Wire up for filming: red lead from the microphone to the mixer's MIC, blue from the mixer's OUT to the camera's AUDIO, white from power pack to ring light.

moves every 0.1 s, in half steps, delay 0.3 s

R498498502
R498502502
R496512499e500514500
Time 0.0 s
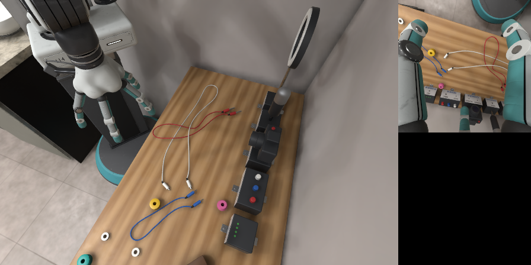C558 R445598332500600500586500551158t500410647i585472647m553573647r447573647l415472647e394480400

R496526499e500530502
R498538502e500542502
R498546502e500544498
R498554502e503544495
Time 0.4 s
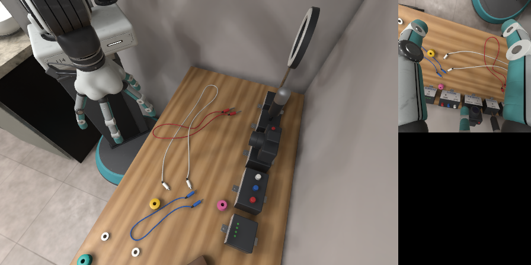C558 R445600332500600500586500551158t500410647i585472647m553573647r447573647l415472647e394481400

R496548499e503542497
R496540499e500542500
R496538501e500542502
R498538502e500542502
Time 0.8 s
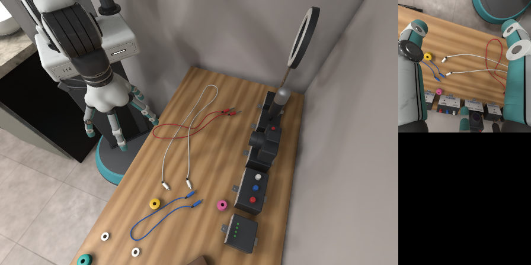C558 R446611332500600500586500551158t500410647i585472647m553573647r447573647l415472647e395490399

R498538502e500542502
R498540500e500542500
R498540500e500542500
R498540500e500542500
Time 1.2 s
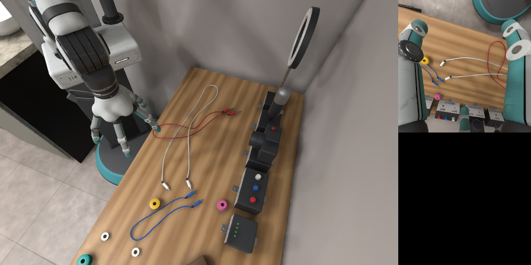C558 R445619332500600500586500551158t500410647i585472647m553573647r447573647l415472647e395499399

R498540502e500542502
R496534501e497542503
R496520501e494534507
hold
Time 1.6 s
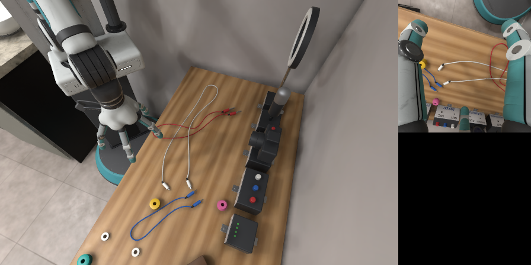C558 R446628332500600500586500551158t500410647i585472647m553573647r447573647l415472647e395509399

hold
hold
R498502502
hold
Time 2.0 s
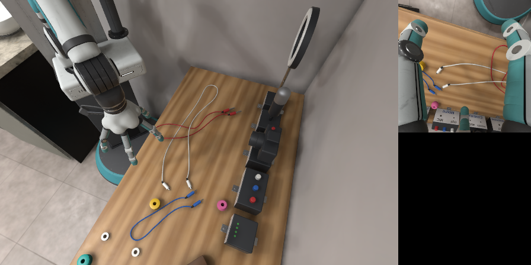C558 R445633332500600500586500551158t500410647i585472647m553573647r447573647l415472647e394515400

hold
Ri505498498l495498498
Ri514496493l486496493
Ri518494490l482494490
Ri520494486l480494486
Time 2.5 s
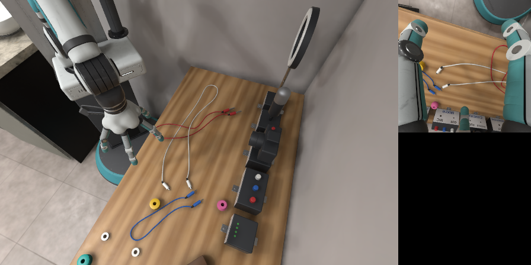C558 R445633332500600500586500551158t500410647i585472647m553573647r447573647l415472647e394515400

Ri516495488l484495488
hold
hold
hold
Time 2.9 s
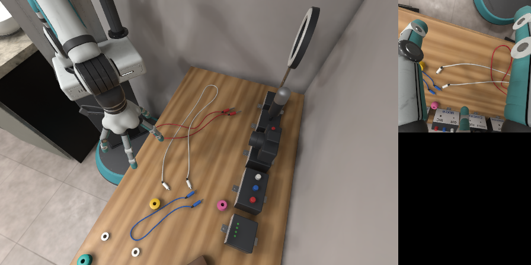C558 R445633332500600500586500551158t500410647i600468640m553573647r447573647l400468640e394515400

R514504511503510497500t500502500m499498500r501498500
R534508524506522491500t500505500m497496500r503496500
R544512532509532488500t500509500m495493500r505493500
R548512535511540488500t500510500m494492500r506492500
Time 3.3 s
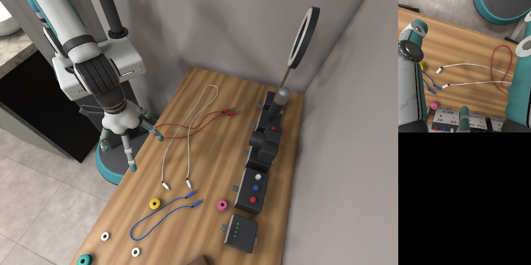C558 R445633332500600500586500551158t500410647i613463629m553573647r447573647l387463629e394515400

R548512535513546488500t500510500m494491500r506491500
R548512533515548487500t500508500m494491500r506491500
R546512533517550487500t500506500m494491500r506491500
R542512532519550490500t500505500m493491500r507491500
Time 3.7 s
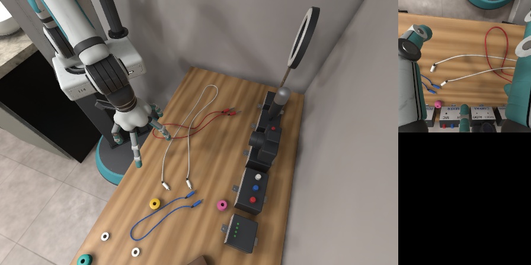C558 R455636338507600505595491530146t500419647i613463629m548565647r452565647l387463629e396516399

R541510529518550492500t500505500m493491500r507491500
R537510528520550492500t500507500m493491500r507491500
R537510528522548494500t500508500m493491500r507491500
R535510526522548494500t500508500m493491500r507491500
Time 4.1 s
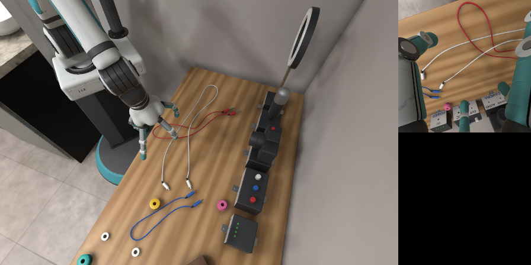C558 R464638344517598511599483497125t500428647i613463629m541556647r459556647l387463629e399516398

R535508526521548496500t500508500m493491500r507491500
R533508526521548496500t500508500m493491500r507491500
R533508526521548496500t500508500m493490500r507490500
R533510526523548497500t500509500m493490500r507490500
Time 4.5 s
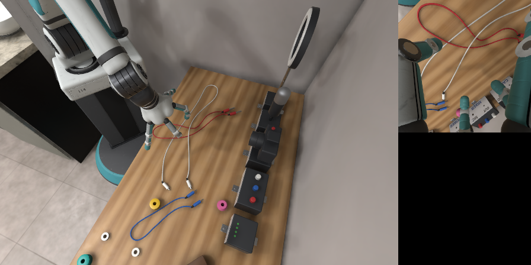C558 R475641351528594518587483455099t500437647i613463629m532544647r468544647l387463629e402517396

R535508526525546499500t500510500m493490500r507490500
R536508524526546502500t500511500m493490500r507490500
R534508524526546502500t500511499m493491499r507491499
R533508526526546502500t500511499m496495499r504495499
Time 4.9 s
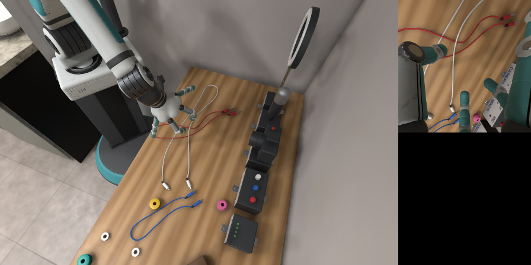C558 R482643356535591521568490427077t500446647i613463629m525535647r475535647l387463629e404518395

R533508528526546502500t500511500m497496500r503496500
R535508526526546502500t500512500m499498500r501498500
R535510526526546504500t500503500
R535508526528544504500t500503498i499500501m497496498r503496498l501500501
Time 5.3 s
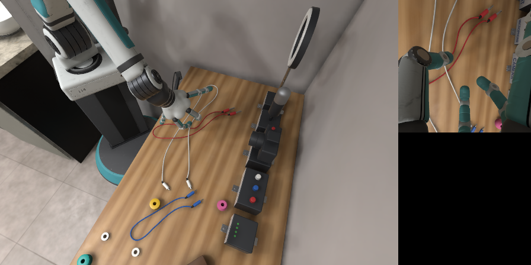C558 R490645362542587525539507408050t500459647i613463629m517524647r483524647l387463629e408520394

R537508528530544504500t500501500i500500499m500499500r500499500l500500499
R539510529530544504500t500504500
R539510529530544504500t500503501i501500499l499500499
R539510529530544504500t500499500i502499498m500501500r500501500
